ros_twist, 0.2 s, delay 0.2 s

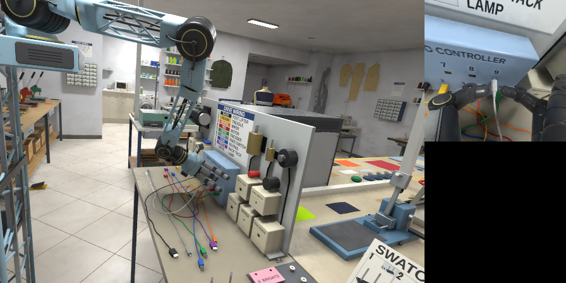R 721 -40 132, 84 -10 -54, -2 -99 16, 19, tips 0 -22 158, 30 122 160, 0 20 160, -30 125 157. Base. Camera 230 -982 565, 43 87 -24, 90 -41 11

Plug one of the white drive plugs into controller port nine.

twist: {linear: {x: -0.006, y: -0.001, z: -0.004}, angular: {x: 0.00, y: 0.11, z: -0.05}}
gripper: {position: 0.019}
thumb: {thumb_x: 0.000, thumb_y: 0.000, thumb_z: 0.000}
index: {index_x: 0.000, index_y: 0.000, index_z: 0.000}
middle: {middle_x: 0.000, middle_y: 0.000, middle_z: 0.000}
ring: {ring_x: 0.000, ring_y: 0.000, ring_z: 0.000}
cmd_vel: {linear: {x: 0.000, y: 0.000}, angular: {z: 0.00}}
